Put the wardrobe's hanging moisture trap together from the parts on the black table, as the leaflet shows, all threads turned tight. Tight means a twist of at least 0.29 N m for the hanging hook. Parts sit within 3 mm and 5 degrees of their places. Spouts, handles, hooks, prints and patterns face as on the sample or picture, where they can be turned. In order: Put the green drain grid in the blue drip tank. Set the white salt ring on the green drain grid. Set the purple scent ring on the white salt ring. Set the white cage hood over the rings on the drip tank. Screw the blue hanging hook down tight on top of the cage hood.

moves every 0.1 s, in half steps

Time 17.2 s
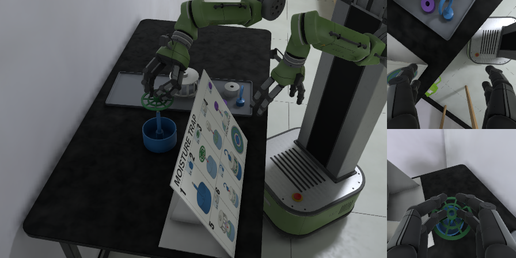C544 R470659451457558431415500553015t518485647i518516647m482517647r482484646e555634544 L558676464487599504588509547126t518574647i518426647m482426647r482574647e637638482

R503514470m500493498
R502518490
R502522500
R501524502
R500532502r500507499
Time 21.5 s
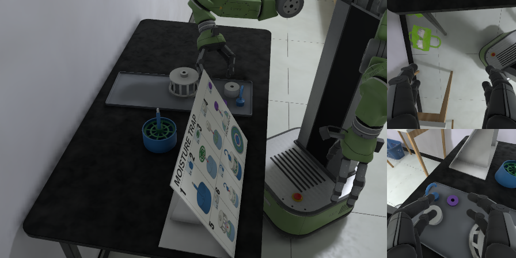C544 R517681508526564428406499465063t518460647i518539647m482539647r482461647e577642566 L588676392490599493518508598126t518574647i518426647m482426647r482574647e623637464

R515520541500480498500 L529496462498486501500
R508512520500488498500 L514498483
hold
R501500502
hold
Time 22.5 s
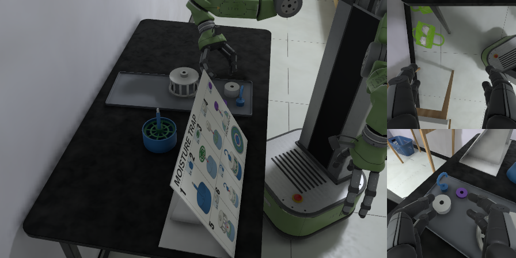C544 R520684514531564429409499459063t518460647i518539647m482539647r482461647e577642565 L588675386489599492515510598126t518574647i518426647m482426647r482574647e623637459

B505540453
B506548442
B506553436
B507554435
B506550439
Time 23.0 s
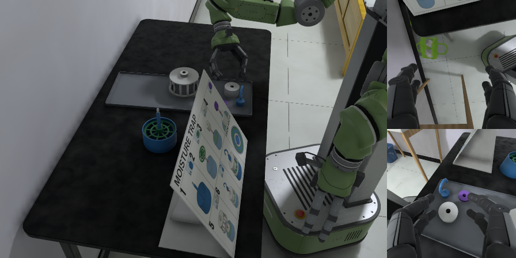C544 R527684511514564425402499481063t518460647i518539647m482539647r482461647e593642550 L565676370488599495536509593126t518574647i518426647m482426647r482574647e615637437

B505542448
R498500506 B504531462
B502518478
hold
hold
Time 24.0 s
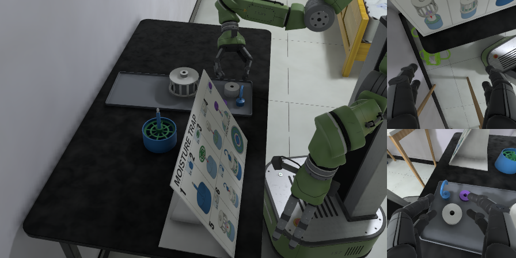C544 R529684510507564424400499490063t518460647i518539647m482539647r482461647e600642541 L553676366487599497545509589126t518574647i518426647m482426647r482574647e609637425

hold
hold
hold
hold
hold
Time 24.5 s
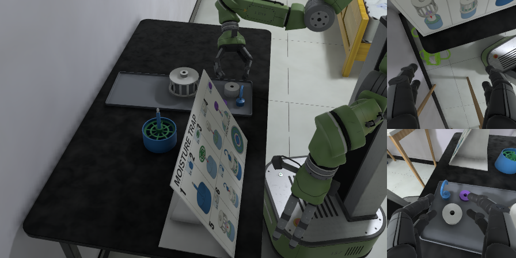C544 R530684510507564424400499490063t518460647i518539647m482539647r482461647e600642541 L554676367487599496545509589126t518574647i518426647m482426647r482574647e609637425

hold
hold
R501516494
R500532486500498500500
R501534488
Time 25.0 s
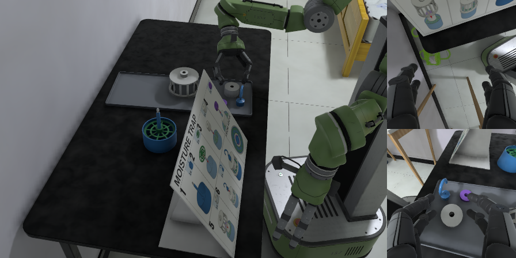C544 R529688508508564424401500489063t518460647i518539647m482539647r482461647e600643541 L554676367487599496545509589126t518574647i518426647m482426647r482574647e609637425

R501530496
R502526500
R502522502
R502514502
hold
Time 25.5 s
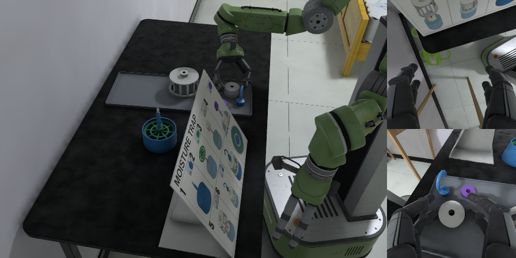C544 R529694508508564424401500489063t518460647i518539647m482539647r482461647e599644541 L553676367487599496545509589126t518574647i518426647m482426647r482574647e609637425

hold
hold
R502496500t500506500i500494500m500494500r500506500
Rt500511500i500489500m500489500r500511500
Rt500505499i500493499m500493499r500507499
Rt500517496i500476494m500476494r500524494
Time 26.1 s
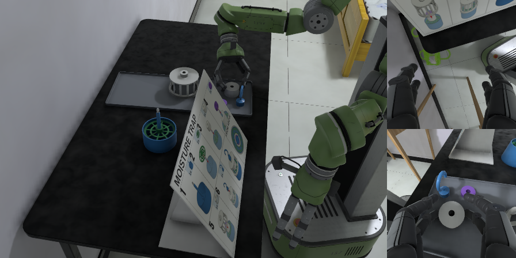C544 R529694508508564424401500489046t518468646i518531646m482532647r482468647e600644541 L553676366487599496545509589126t518574647i518426647m482426647r482574647e609637425

Rt500503500i500497500m500500499r500500499
Rt500510498i500487497m500485497r500516497
R500494502t500515495i500479492m500469489r500532489
R500474504t500518493i500474489m500465488r500535488
R497452506500502500500t500492503i500512504m500496501r500503501
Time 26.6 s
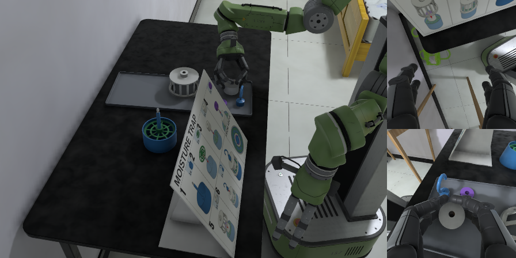C544 R529690508508564424401499490000t518489640i518503638m482531646r482470646e600643541 L553676367487599496545509589126t518574647i518426647m482426647r482574647e609637425

R483436510500510500500i500522508m500496501
R467428508500518500500m500495501r500504501
R454430484500524498500m500494500r500506499
R444438456500530500500m500493499r500507499
R440444437498532500500m500492499r500508499
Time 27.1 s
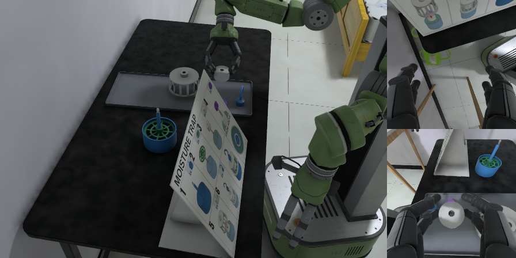C544 R517673503492565424401500510039t518472647i518527647m482532648r482468648e598640540 L553676367487599496545509589126t518574647i518426647m482426647r482574647e609637425

R443448426498534500500m500492498r500508498
R444452422500534502500m500491498r500509498
R444454420500532502500m500490498r500510498
R444458418498532502500m500490498r500510498
R442464419498532502500r500511498
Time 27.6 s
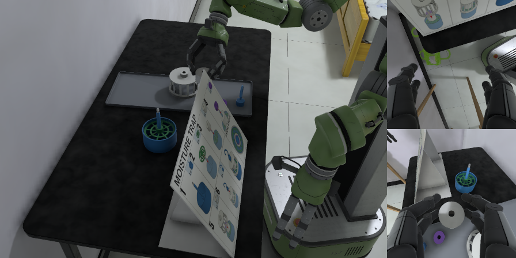C544 R501661482470565430408500539039t518472647i518527647m482531648r482469647e594639537 L554676366487599496545509589126t518574647i518426647m482426647r482574647e609637425

R442470421498528502500m500489497r500512497
R445476428500524500500m500488497
R455486445500516500500r500513497
R469492461m500487497r500513497
R486496482r500514497
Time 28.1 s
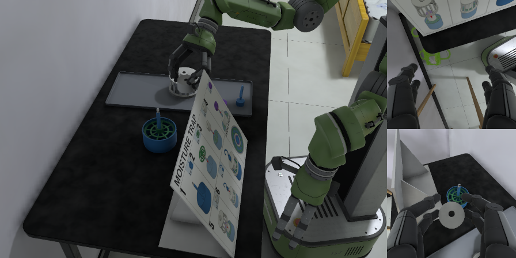C544 R488657466461564434414500552039t518472647i518527647m482531647r482469647e584637531 L553676366487599496545509589126t518574647i518426647m482426647r482574647e609637425

Rm500486496r500514496
Rm500485496r500515496
R502500504r500516496
Rm500484496r500516496
hold
R500500502m500483496r500517496
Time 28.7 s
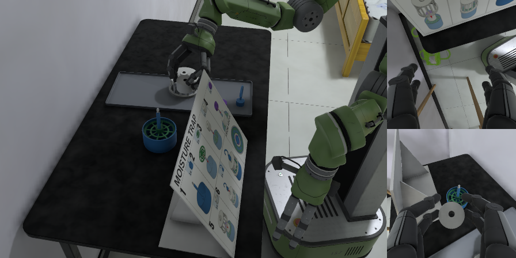C544 R488657466461564434414500552039t518472647i518527647m482531647r482469647e584637531 L553676366487599496545509589126t518574647i518426647m482426647r482574647e609637425

R500500504r500518495
hold
Rm500482495r500519495
Rm500481495
Rr500519495
R493498493m500480495r500520495
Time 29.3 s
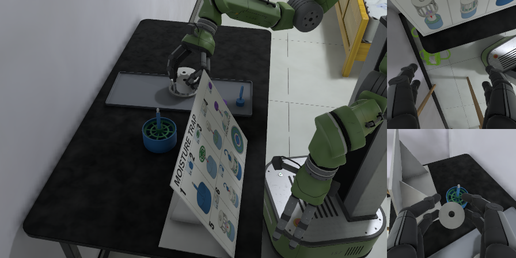C544 R488657467460564434414500552039t518472647i518527647m482531647r482469647e584637531 L554676366487599496545509589126t518574647i518426647m482426647r482574647e609637425

R479498476
R461496460m500479495r500521495
R449494448m500479494r500521494
R442494441m500478494r500522494
R442494439
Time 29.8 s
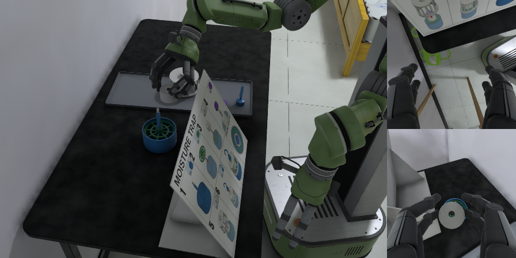C544 R475657454461564434414500551039t518472647i518527647m482531647r482470647e572632525 L553676366487599496545509589126t518574647i518426647m482426647r482574647e609637425

R452500452500502502500m500477494r500523494
R470508467
R486516486m500476493r500523493
R496518497r500524493
R500524502m500475493
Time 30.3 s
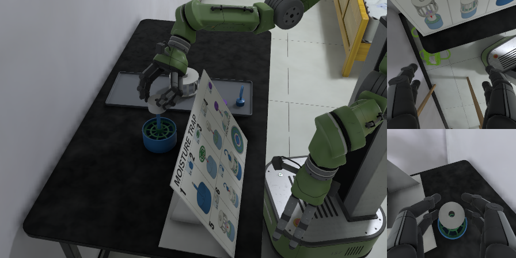C544 R469661447460564435415500552039t518472647i518527647m482531647r482470647e564628519 L554676366487599496545509589126t518574647i518426647m482426647r482574647e609637425

R502528502r500525493
R502540502
R502556502m500474493
R502562504m500474492r500526492
R502552502m500473492
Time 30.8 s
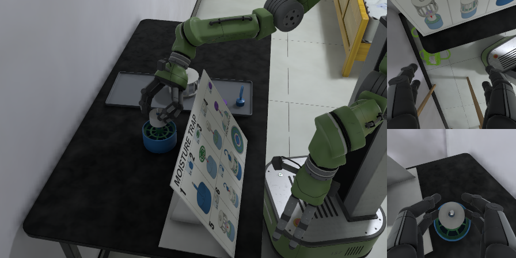C544 R469674447460564435415500552039t518472647i518527647m482530647r482470647e565630520 L553676366487599497545509589126t518574647i518426647m482426647r482574647e609637425

R500536502r500527492
R502524502
R502514504m500472492
Rm500472491r500528491
Rm500471491
Rr500529491
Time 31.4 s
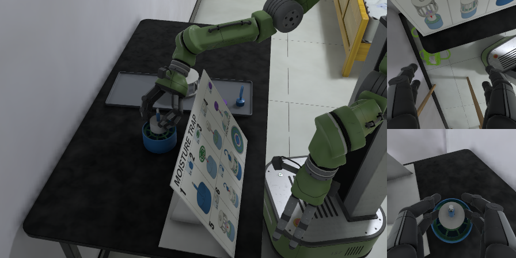C544 R469680447460564435415500552039t518472647i518527647m482530647r482470647e564631520 L553676366487599497545509589126t518574647i518426647m482426647r482574647e609637425

R502498502
Rm500470491
Rm500470490r500530491
R502496502r500530490
Rm500470490r500531490
Rm500469490
Rm500469489r500532489
hold
Rt500497500i500503500m500471490r500530490
Rt500492500i500509500m500476492r500524492
Rt500490500i500511500m500480493r500520493
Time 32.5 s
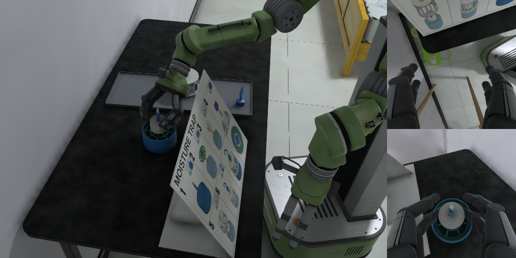C544 R469679447460564435415500552048t518468647i518532647m482530647r482470647e565631519 L553676366487599497545509589126t518574647i518426647m482426647r482574647e609637425

Rm500482493r500519493
Rm500483494r500518494
Rm500485495r500516495
Rm500486496r500514496
Rm500487496r500513496
Rm500488497r500511497
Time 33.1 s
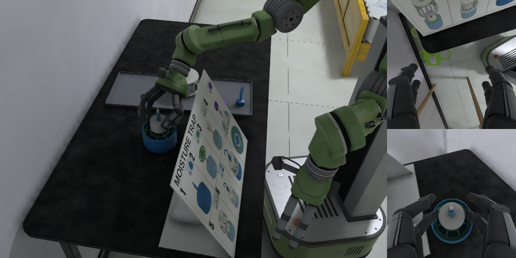C544 R469679447460564435415500552060t518462647i518538647m482531645r482469646e565631519 L553676366487599497545509589126t518574647i518426647m482426647r482574647e609637425

Rm500490497r500510497
Rm500491498r500509498
Rm500493498r500507498
Rm500494499r500506499
Rm500495499r500505499
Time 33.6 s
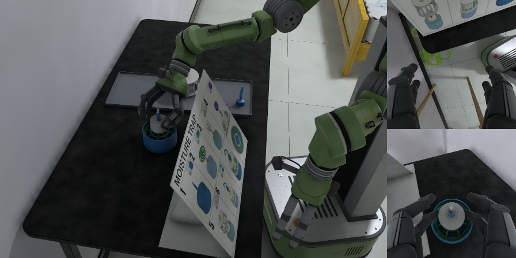C544 R469679447460564435415500552060t518462647i518538647m482531645r482469645e565631519 L553676366487599497545509589126t518574647i518426647m482426647r482574647e609637425

Rm500497500r500503500
Rm500498500r500502500
Rm500499501r500501500
Rm500500501r500499500
Rm500501501
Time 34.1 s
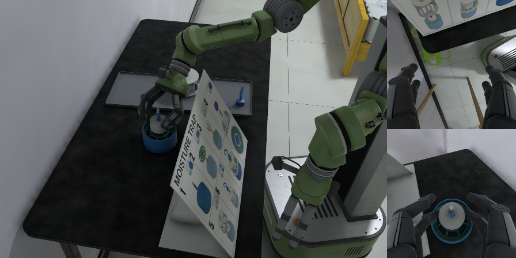C544 R469679447460564435415500552060t518462647i518538647m482533646r482468646e565631519 L553676366487599497545509589126t518574647i518426647m482426647r482574647e609637425

Rm500502501r500497501
Rm500504500r500496501
R502498502m500505500r500495501
hold
hold
hold
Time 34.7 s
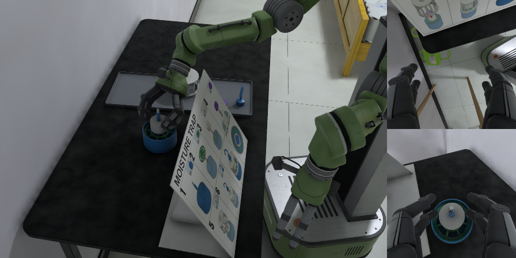C544 R469679447460564435415500552060t518462647i518538647m482538647r482462647e565631519 L553676366487599497545509589126t518574647i518426647m482426647r482574647e609637425

Rr500499500
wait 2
R514488518
R527478539500504500500
R545474557504512498500e556532531
R559474569507520493500e571534534
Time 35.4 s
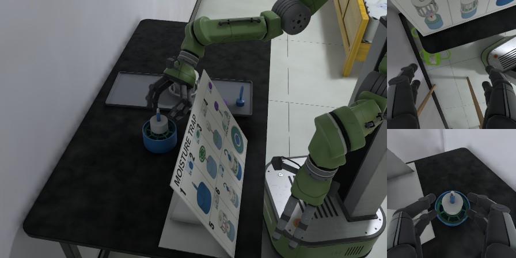C544 R476675456457566439418500557060t518462647i518538647m482538647r482462647e572635524 L553676366487599497545509589126t518574647i518426647m482426647r482574647e609637425

R571482572511530491500
R579490569513538488500
R585496566512542486500
R584496564510546487500
R586500564510548485500
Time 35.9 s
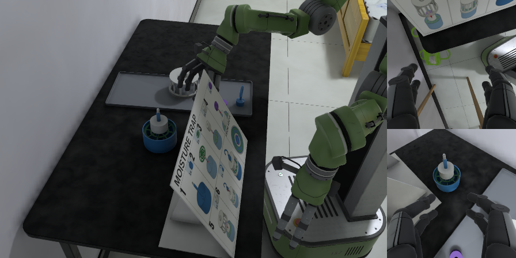C544 R497673474447576464444500583060t518462647i518538647m482538647r482462647e595640532 L554676366487599497545509589126t518574647i518426647m482426647r482574647e609637425

R586504562508548485500
R584516562508548485500
R578530561506546485500
R565546554504542485500
R550558546504536487500
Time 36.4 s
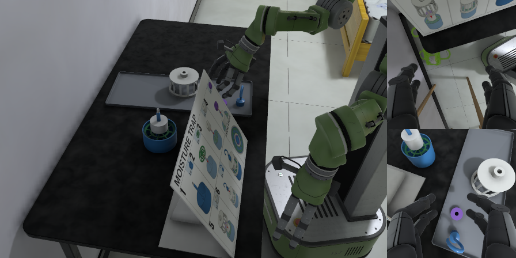C544 R517681490448585490482501598060t518462647i518538647m482538647r482462647e610640541 L554676366487599496545509589126t518574647i518426647m482426647r482574647e609637425

R530556529503524490500
R510544515
R501524506
R500508502500502500500
hold
